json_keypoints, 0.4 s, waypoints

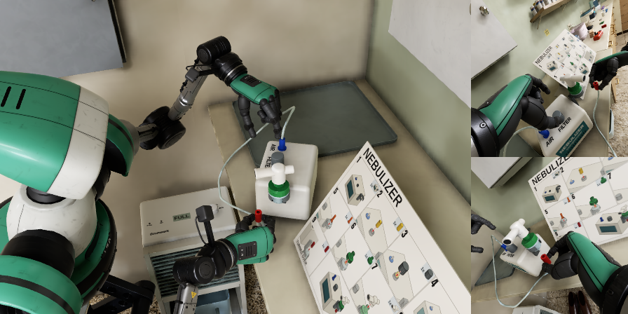R 445 103 106, 3 93 -38, 100 -3 -2, 2, tips 15 35 124, 16 59 125, 7 45 63, -10 43 56, -22 42 51. L 460 263 215, 21 -29 -93, -78 53 -34, 38, tips 15 -10 125, 15 -83 125, 7 -43 74, -10 -40 66, -21 -39 60. Base. Camera 487 -606 867, -9 77 -64, 100 6 -7
{"right": {"points": [441.7, -8.2, 150.9, 433.6, 103.4, 106.1, 455.9, 102.6, 105.7], "thumb": [15.4, 34.8, 124.3], "index": [15.7, 59.3, 124.9], "middle": [6.8, 44.9, 63.0], "ring": [-10.3, 42.7, 56.1], "little": [-21.9, 41.8, 50.9]}, "left": {"points": [435.5, 298.5, 327.5, 437.7, 278.8, 205.6, 482.9, 248.1, 225.3], "thumb": [14.7, -10.2, 124.6], "index": [15.1, -83.1, 125.3], "middle": [6.6, -43.5, 74.3], "ring": [-9.7, -40.0, 66.1], "little": [-20.9, -38.7, 59.9]}, "base": [0.0, 0.0, 0.000]}

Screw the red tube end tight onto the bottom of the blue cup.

{"right": {"points": [442.0, -7.9, 149.5, 436.1, 103.7, 104.6, 456.1, 102.8, 104.2], "thumb": [16.9, 48.5, 119.6], "index": [17.7, 45.5, 120.3], "middle": [6.8, 45.0, 63.0], "ring": [-10.5, 43.0, 56.0], "little": [-21.4, 41.8, 50.8]}, "left": {"points": [457.8, 303.3, 318.9, 442.4, 254.0, 206.7, 496.6, 238.2, 221.4], "thumb": [14.7, -10.1, 124.6], "index": [15.2, -83.7, 125.2], "middle": [6.6, -43.5, 74.4], "ring": [-9.7, -39.9, 66.0], "little": [-20.7, -38.6, 59.9]}}
